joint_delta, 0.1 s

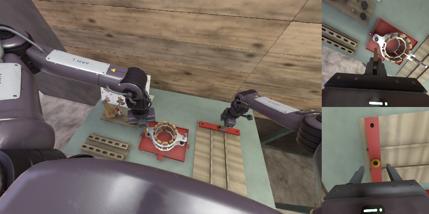R joints 76 29 -114 51 -58 9 27, 576 -294 85, 0 0 -100, -100 0 0, 66. L joints 107 45 -116 130 -72 0 15, 349 162 271, 0 1 -100, 39 -92 -1, 11. Torso joints 854. Base. Camera 127 18 789, 56 15 -82, 26 -97 0

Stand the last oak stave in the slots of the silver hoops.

R499499500499501500500500 L497439512445512523451489 T501
